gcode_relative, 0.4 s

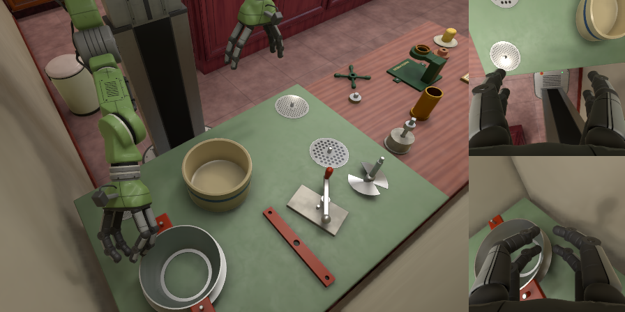R 638 -335 118, 71 -36 -60, -57 -80 -19, 19, tips 18 -18 147, 18 17 147, -18 17 147, -18 -17 147. L 349 153 235, 11 -12 -99, -3 -99 11, 126, tips 18 74 147, 18 -74 147, -18 -74 147, -18 74 147. Base. Camera 930 -243 707, -53 29 -80, 51 86 -3

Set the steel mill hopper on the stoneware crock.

T1 G91 G1 X6.2 Y8.6 Z-29.2 A0.0 B0.1 C0.5 S19.4
